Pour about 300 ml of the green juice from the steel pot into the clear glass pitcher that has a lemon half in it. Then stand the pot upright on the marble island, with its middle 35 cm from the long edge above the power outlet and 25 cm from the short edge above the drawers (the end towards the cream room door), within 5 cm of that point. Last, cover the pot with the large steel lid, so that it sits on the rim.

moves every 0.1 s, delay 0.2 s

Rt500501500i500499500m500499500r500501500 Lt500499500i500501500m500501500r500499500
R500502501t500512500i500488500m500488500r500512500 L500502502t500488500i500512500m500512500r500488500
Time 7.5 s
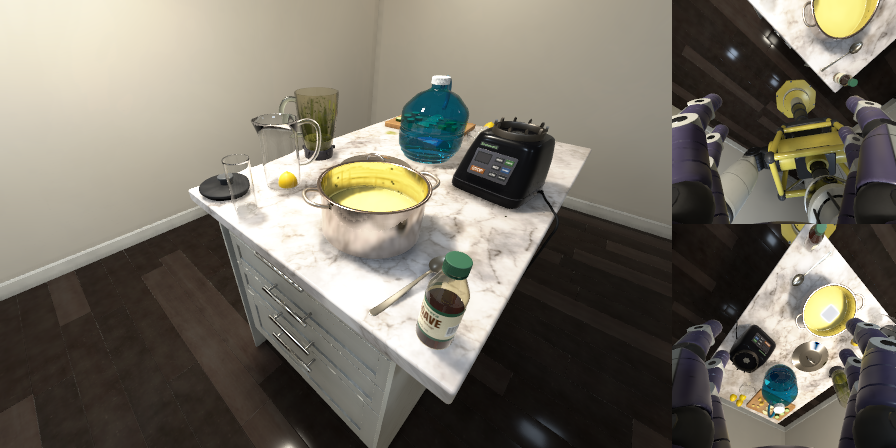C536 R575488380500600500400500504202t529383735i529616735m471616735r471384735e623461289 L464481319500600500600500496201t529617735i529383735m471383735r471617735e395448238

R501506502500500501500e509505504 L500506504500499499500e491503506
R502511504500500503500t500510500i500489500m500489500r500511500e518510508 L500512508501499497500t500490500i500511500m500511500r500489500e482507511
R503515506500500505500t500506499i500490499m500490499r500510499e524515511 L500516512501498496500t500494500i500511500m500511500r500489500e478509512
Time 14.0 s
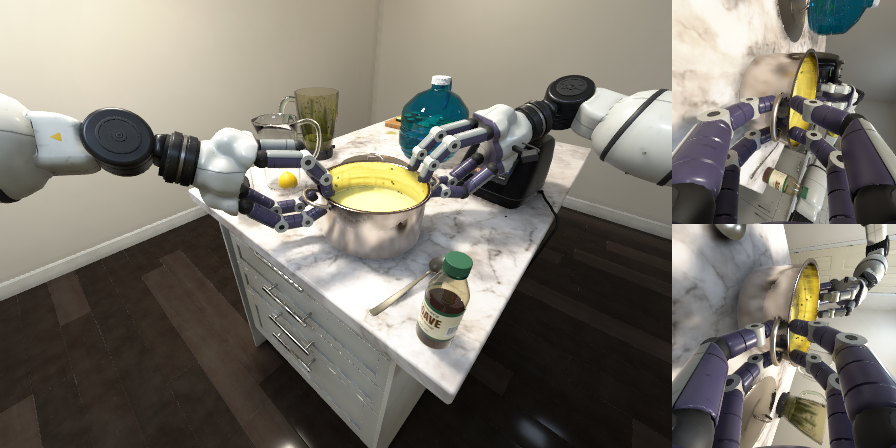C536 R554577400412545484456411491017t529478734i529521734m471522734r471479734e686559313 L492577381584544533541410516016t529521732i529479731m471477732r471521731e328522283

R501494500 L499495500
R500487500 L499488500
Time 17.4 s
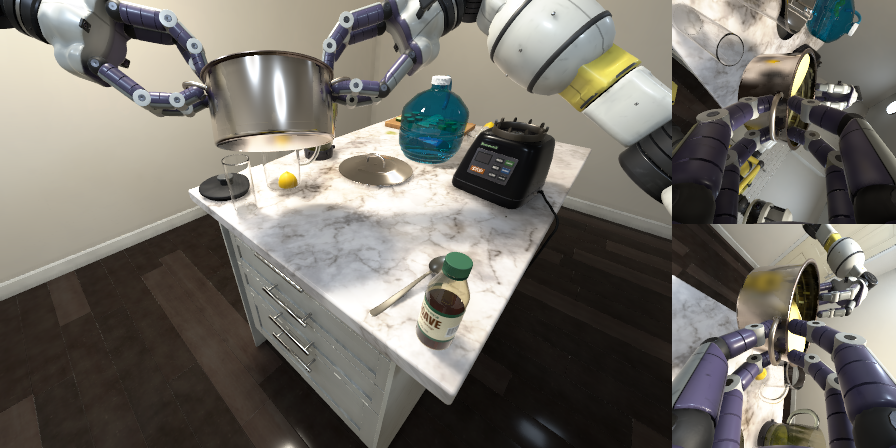C536 R501527411415545473448422535017t528477735i529519734m471518733r471477735e632543347 L437527399591542504535421550015t530518732i529477733m471475733r471518731e331523286

R502495498
R502494497
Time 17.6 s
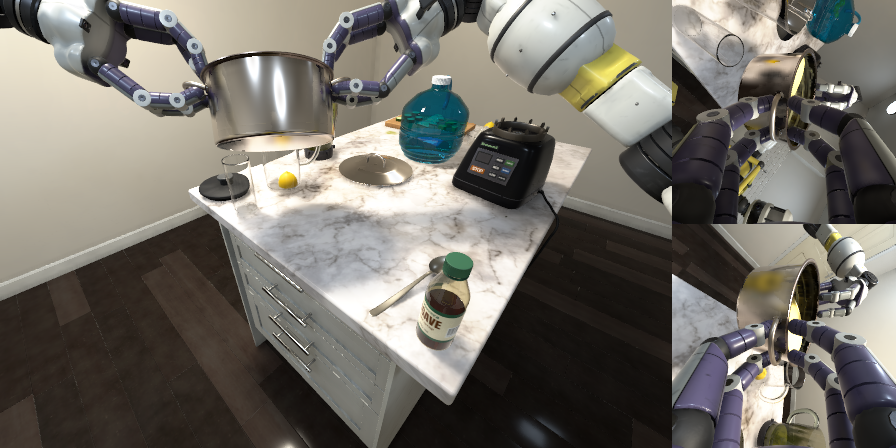C536 R501527411415545473448422535017t528477735i529519734m471518733r471477735e632543346 L437527399590542504535421550015t530518732i529477733m471475733r471518731e331523285

hold
hold
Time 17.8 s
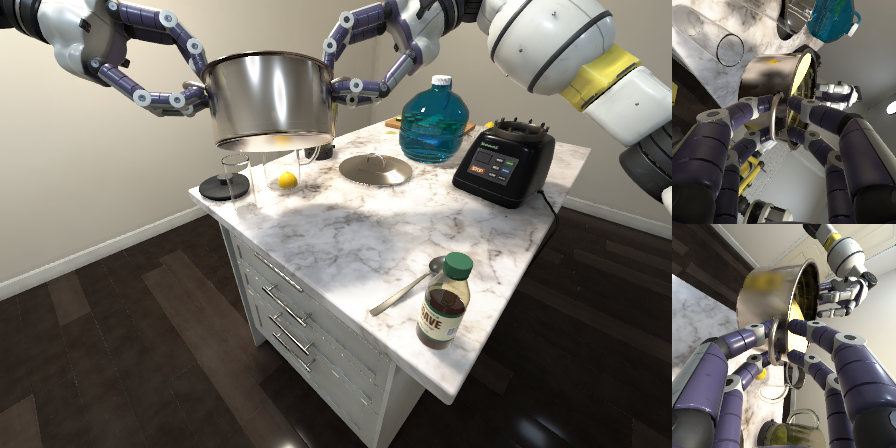C536 R501527411415545473448422535017t528477735i529519734m471518733r471477735e632543346 L437527399591542504535421550015t530518732i529476733m471475733r471518731e331523286

hold
R501495503498499500500 L498496503498500501500
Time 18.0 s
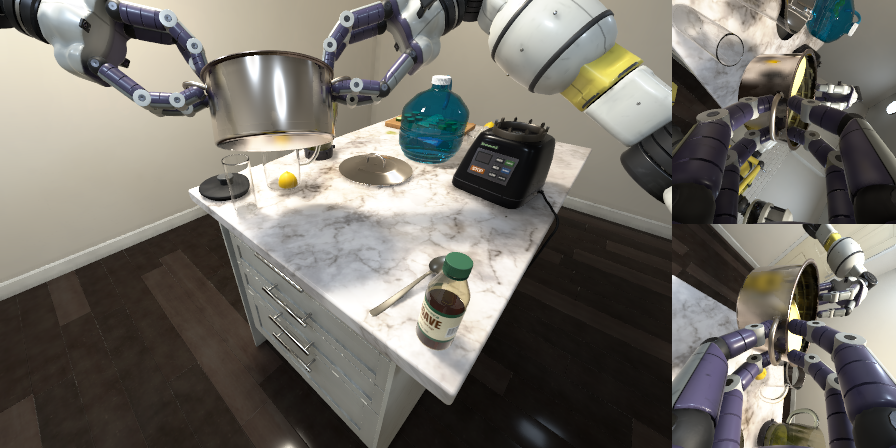C536 R501527411415545473448422535017t528477735i529519734m471518733r471477735e632543346 L437527399591542504535421550015t530518732i529477733m471475733r471518731e331523286

R500494508497499500500 L497495508497500500500r500484494
R499494512496499500500e478501506 L496495512496500500500
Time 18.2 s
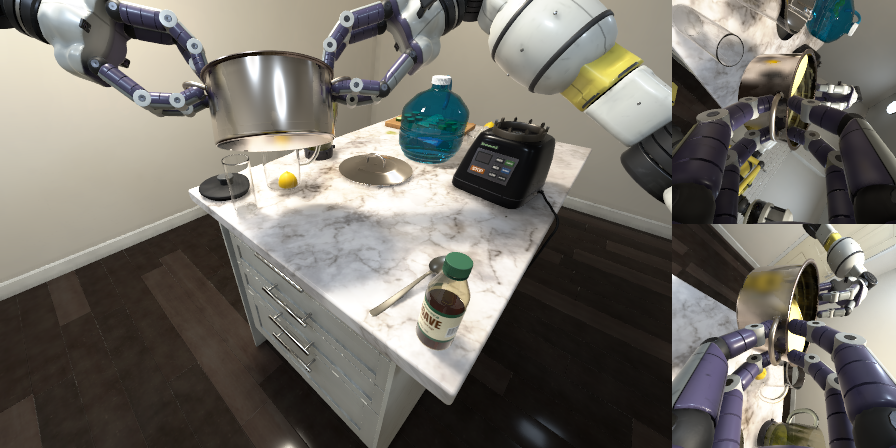C536 R501527411415545473448423536017t528477735i529519734m471518733r471477735e631542347 L437527400591542504535421551015t530517732i529476733m471475733r471518731e332523286

R499495513496499499500e473502507 L496496514496500501500
R499495513496499499500e472498506 L497494513496500501500
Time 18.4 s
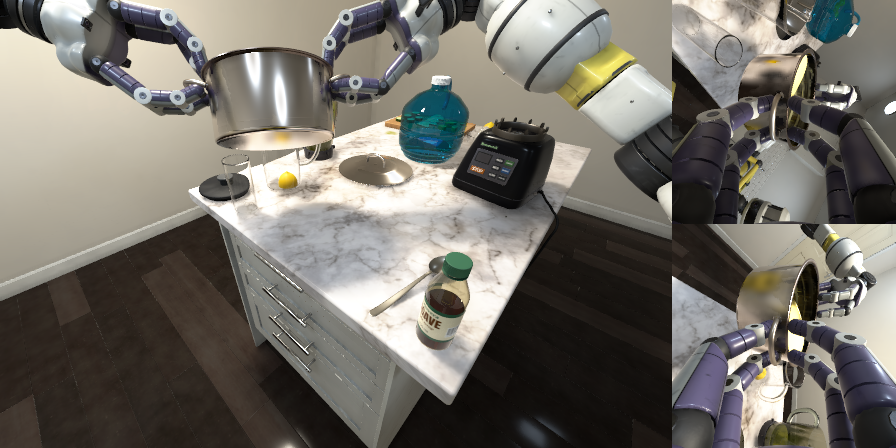C536 R501526414415545472447424537017t528477735i529519734m471518733r471477735e628542348 L436526402591541503534422552015t530518732i529477733m471475733r471518731e334523289

R499493513496499500500e474493504 L497494512496500501500
R499493511497499500500e478492502 L496494511497500501500
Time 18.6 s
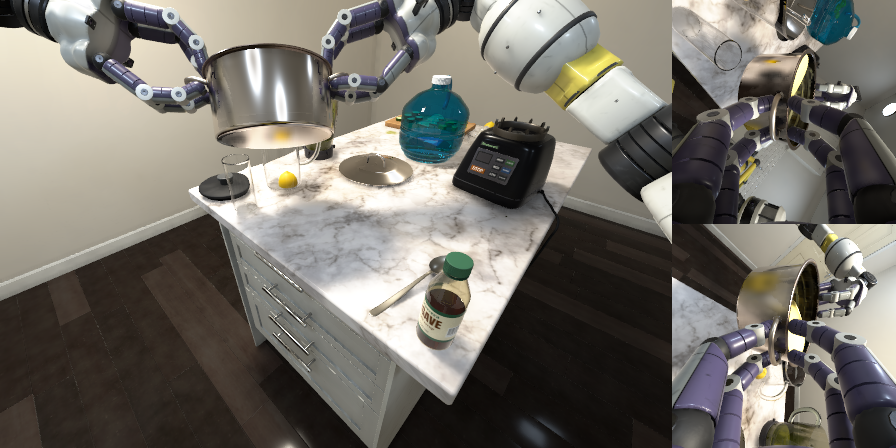C536 R500526416415544470447425539017t528477735i529519734m471518733r471477735e622542349 L436526405591541501534423554015t530518732i529477733m471475733r471519731e338523292

R499494508e482492501 L497496509498500501500
R500496504498499499500e486495500 L498497505497500501500
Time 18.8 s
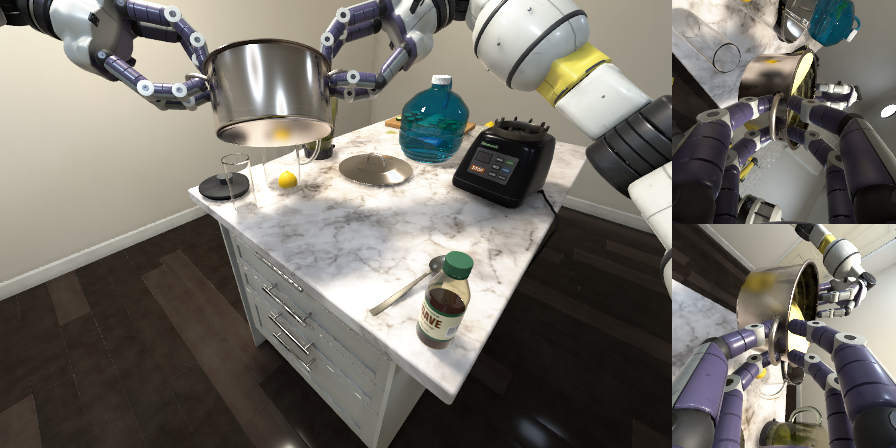C536 R500525419415543469447426541017t528477735i529519734m471518733r471477735e620542350 L435525407591541501534424556015t530518732i529477733m471475733r471519731e340523293

R501496502497499499500e488496500 L499497502497500500500
R502496501496499500500e490497500 L499496500496500500500
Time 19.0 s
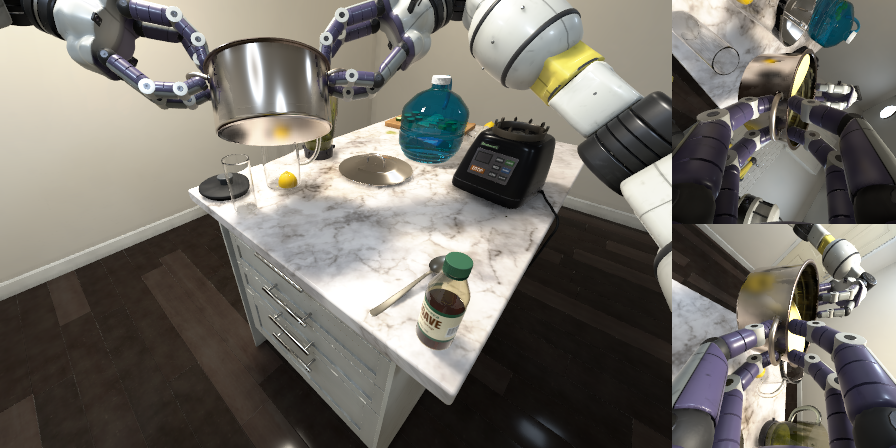C536 R499525421416544469447426542017t528477735i529519734m471518733r471477735e615540351 L435525409591541500534425557015t530518732i529477733m471475733r471518731e344523297

R501496500496499500500e490497500 L499497500496500501500
R501497500497499499500e490497499 L499497500497500501500
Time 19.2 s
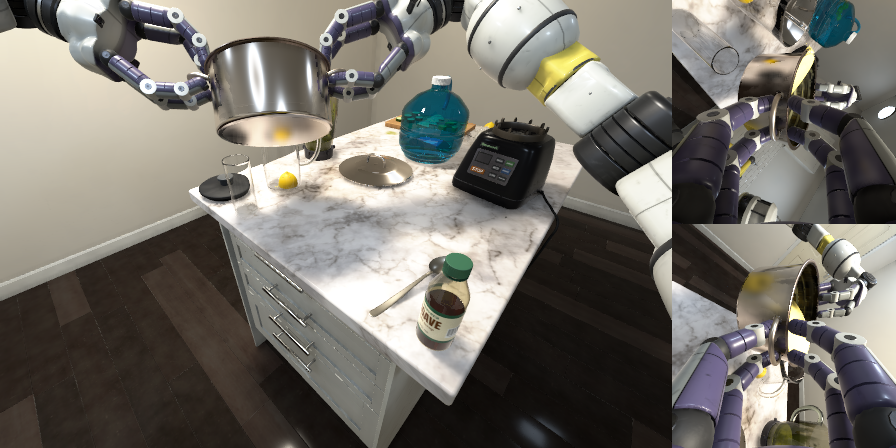C536 R499526421416543468447428544017t528477735i529519734m471518733r471477735e614540351 L435526410592540499533426559015t530518732i529477733m471475733r471518731e344524297

R501496500498499499500e489497499 L499497500497500501500
R501496499498499500500e491497500
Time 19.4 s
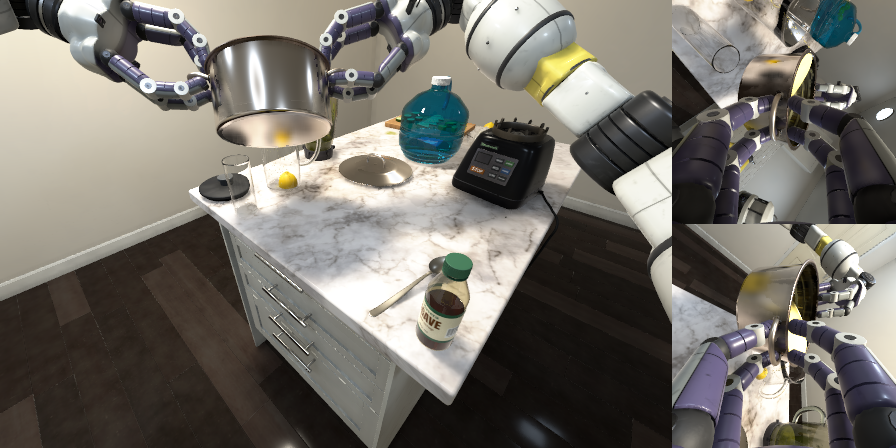C536 R499526421416543467446429545017t528477735i529519734m471518733r471477735e613540351 L435526410592540499533427560015t530518732i529477733m471475733r471518731e345524298

R501496500497499500500e491497499 L499497500497500501500t500489495i500528486
Re492496500
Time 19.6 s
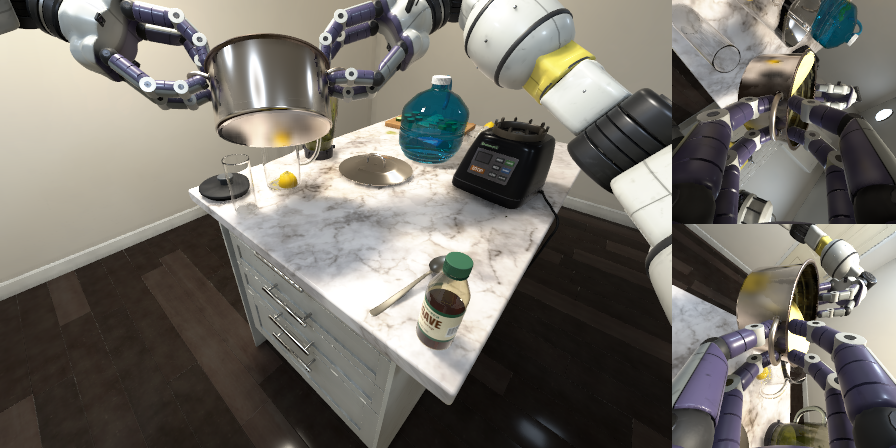C536 R499525422416543467446430546017t528477735i529519734m471518733r471477735e612539351 L435525410592540498532428561015t530518732i529477733m471475733r471518731e346524298

R501495499498499500500 L499497499498501501500
hold
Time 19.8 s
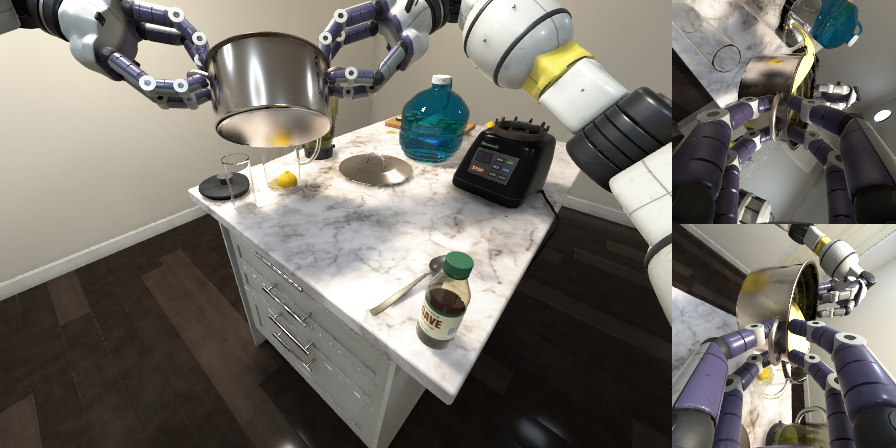C536 R499525422416542466446430547017t528477735i529519734m471518733r471477735e611539351 L435525410592539498532429562015t530518732i529477732m471475733r471519731e346524299

L499497499498500501500
R501496499
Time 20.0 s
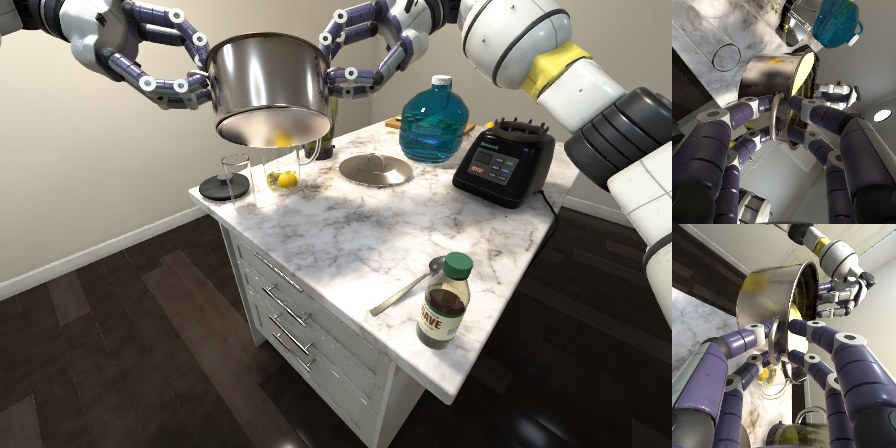C536 R499525422416542466446430547017t528477735i529519734m471518733r471477735e610539351 L435525410592539497532429562015t530518732i529477732m471475733r471519731e347524299

R501496499498499500500
hold
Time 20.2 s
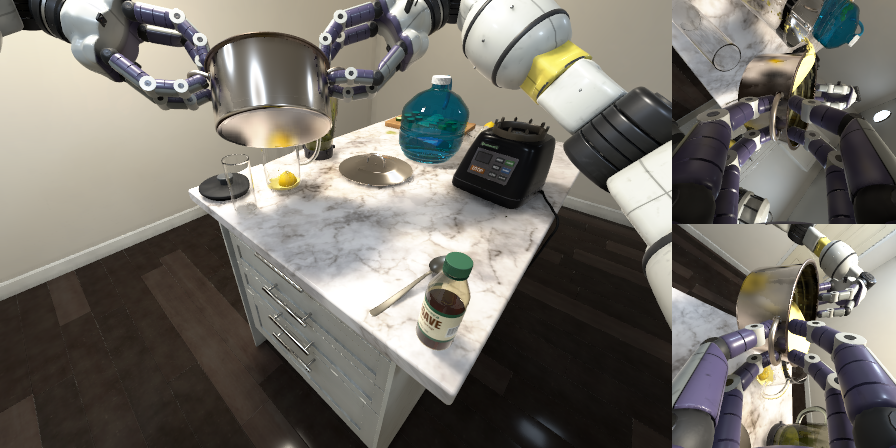C536 R499525422416542466446430547017t528477735i529519734m471518733r471477735e610539351 L435526411592539497532429563015t530518732i529478732m471475733r471518731e347524299

hold
R502496499499499500500 Lm500531485r500485494
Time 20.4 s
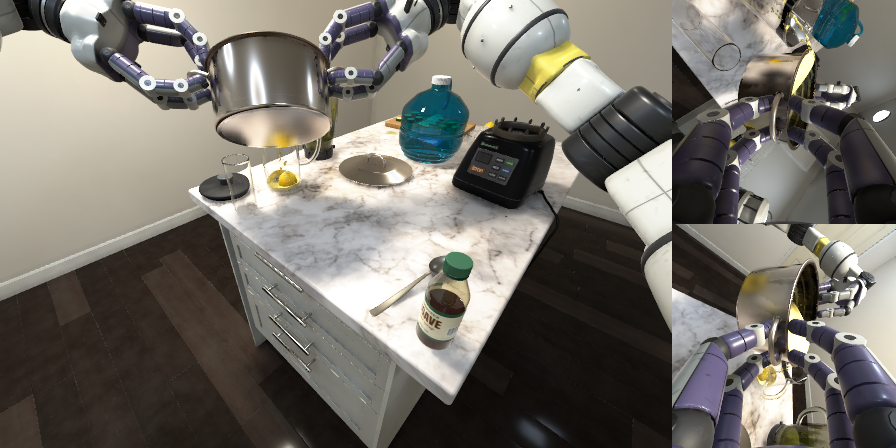C536 R499525422416542465446431548017t528477735i529519734m471518733r471477735e609539351 L435525411592539497532429563015t530518732i529477732m471475733r471519731e347524299

L500497499499501501500
L499497499
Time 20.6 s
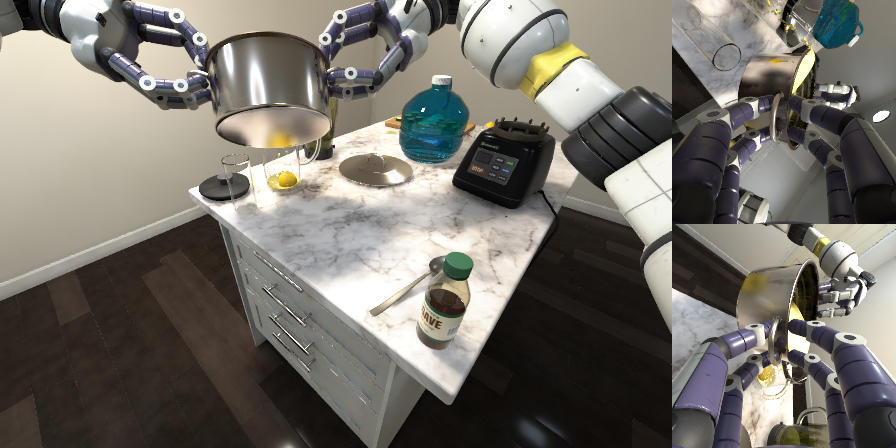C536 R499525422416542465446431548017t528477735i529519734m471518733r471477735e609539351 L435525411592539497532429563015t530518732i529477732m471475733r471519731e347524299

hold
R501495498498499500500 L499496499499500501500
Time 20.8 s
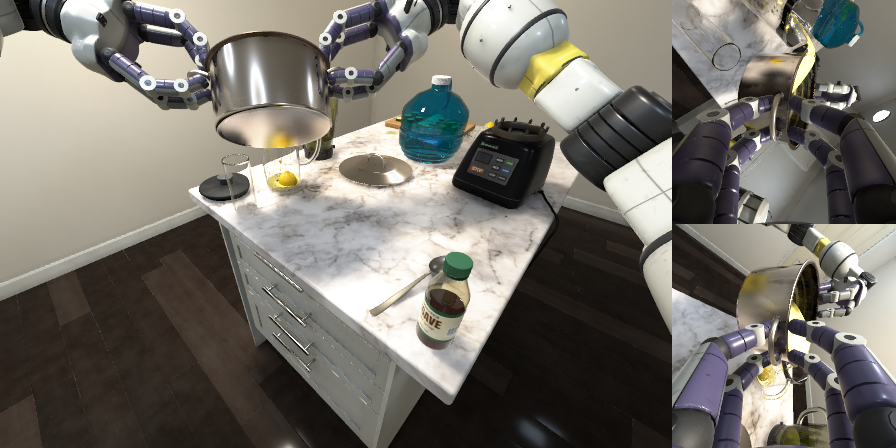C536 R499526422416542465446431548017t528477735i529519734m471518733r471477735e609539351 L435526411592539497532429563015t530518732i529478732m471476733r471519731e348525300

R501495498
hold
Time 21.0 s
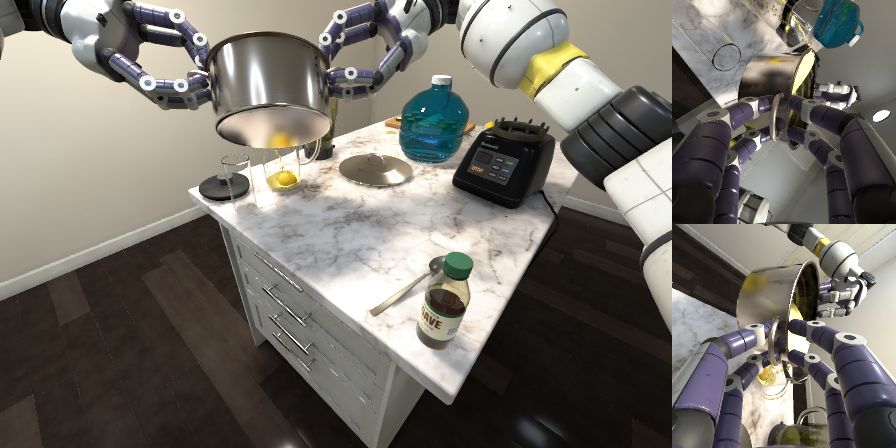C536 R499525422416542465446431548017t528477735i529519734m471518733r471477735e609539351 L435525411592539497532429563015t530518732i529478732m471476733r471519731e347525300

R502496499 L500497499498501501500
R502496499
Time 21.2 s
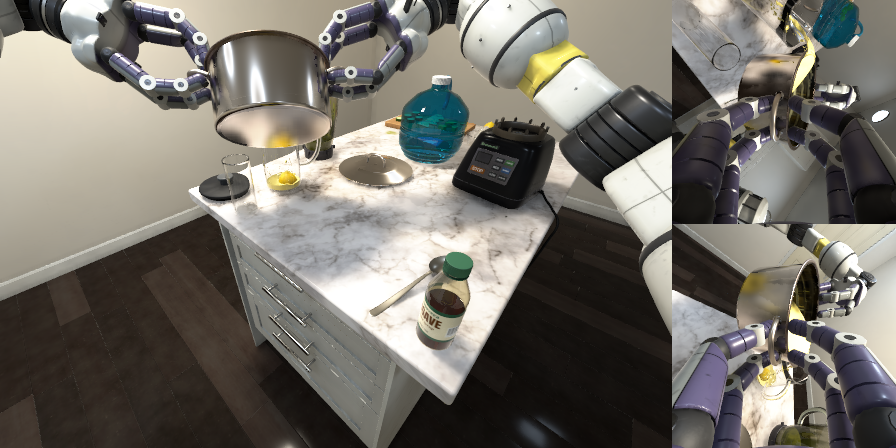C536 R499525422416542465445432549017t528477735i529519734m471518733r471477735e609539351 L435525411592539497531430564015t530518732i529478732m471476733r471519731e348525300

hold
Lt500488496m500530486
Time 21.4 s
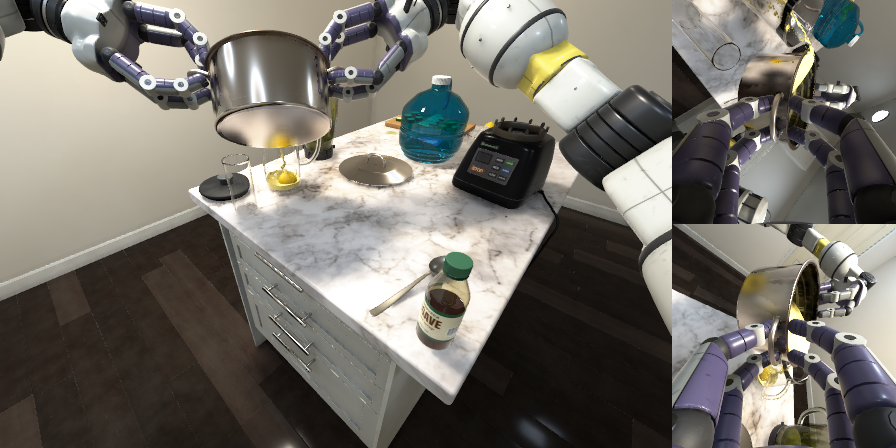C536 R499525422416542465446432549017t528477735i529519734m471518733r471477735e608539351 L435525411592538496531430564015t530519732i529478732m471476733r471519731e348525300

L499497498
R501496498498499500500
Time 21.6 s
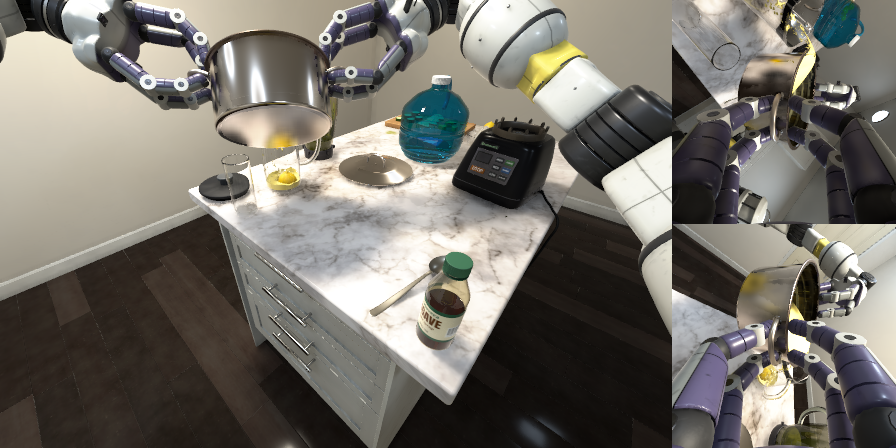C536 R499525423416542465445432549017t528477735i529519734m471518733r471477735e608539351 L435525411592538496532430564015t530519732i529478732m471476733r471519731e348525300

R501496499
hold
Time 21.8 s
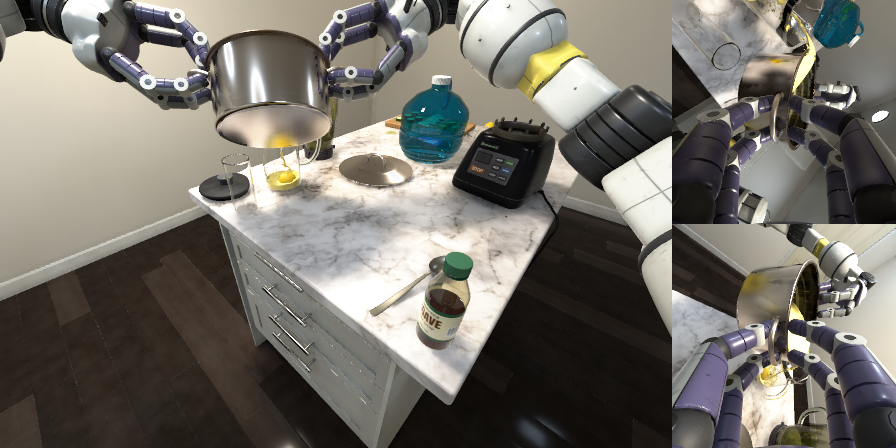C536 R499525422416542465445432549017t528477735i529519734m471518733r471477735e608539351 L435525411592538497531430564015t530519732i529478732m471476733r471519731e348525300

L499497498498501502500
R501496498498498500500
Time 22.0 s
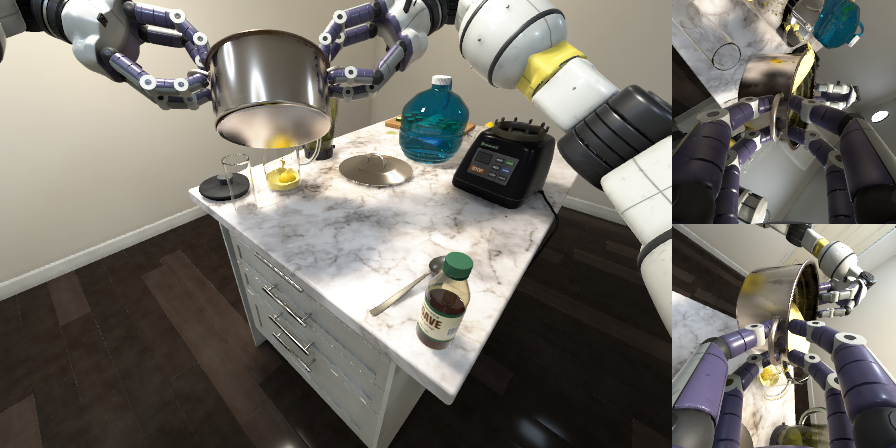C536 R499525423416542465445432549017t528477735i529519734m471518733r471477735e608539351 L435525411592538497531430564015t530519732i529478732m471476733r471519731e348525300

hold
L499497499499500501500
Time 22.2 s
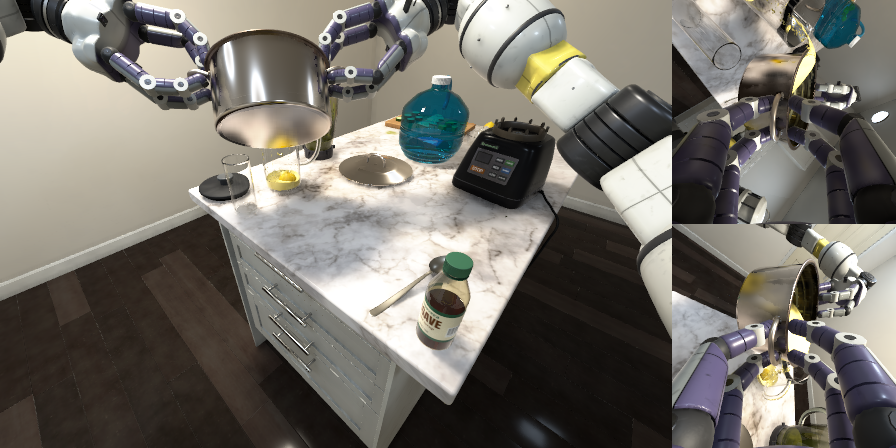C536 R499525423416542464445433550017t528477735i529519734m471518733r471477735e607538351 L434525411592539496532431565015t530519732i529478732m471476733r471519731e349525301

hold
L500497499499501501500
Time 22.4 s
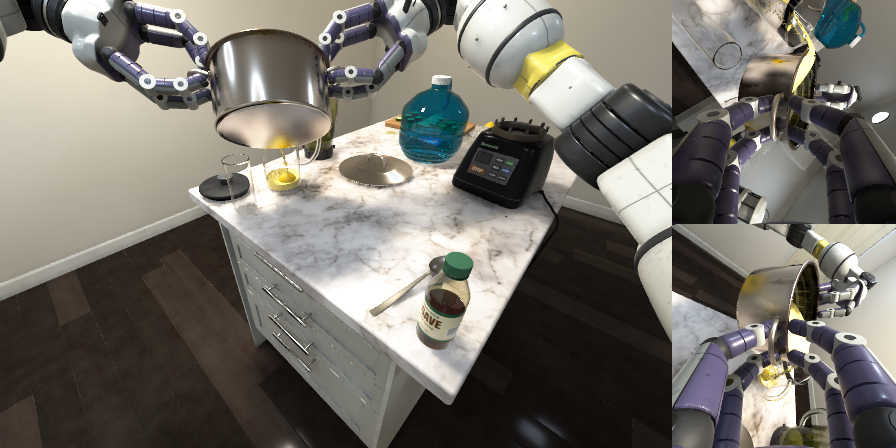C536 R499525423417542464445433550017t528477735i529519734m471518733r471477735e606538351 L434525411592539496531431565015t530519732i529478732m471476733r471519731e349525301

hold
R502496499 Li501528486m501531485
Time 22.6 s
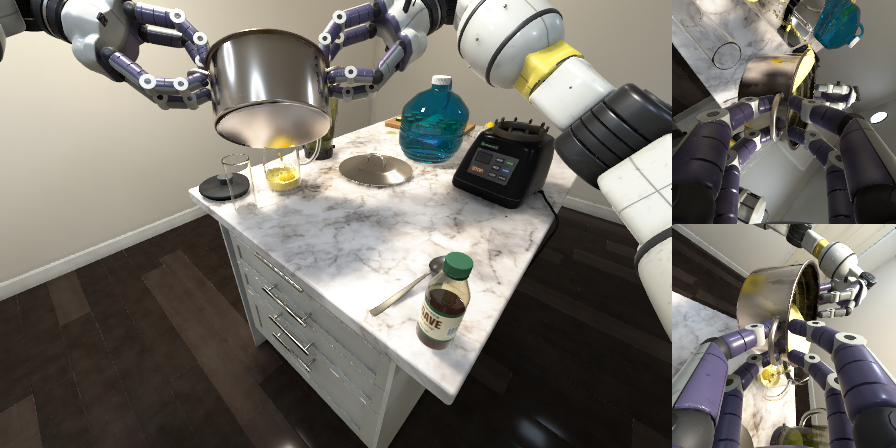C536 R499525423417542464445433550017t528477735i529519734m471518733r471477735e606538352 L434525411592538496531431565015t530519733i529478732m471476733r471519731e349525301

hold
hold
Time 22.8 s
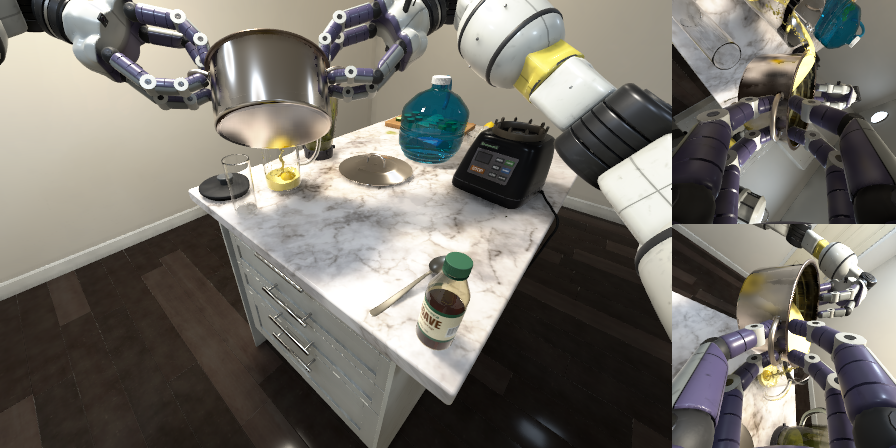C536 R499525423417542464445433550017t528477735i529519734m471518733r471477735e606538351 L435526411592538496531431565015t530519733i529478732m471476733r471519731e349525301

hold
L499497498
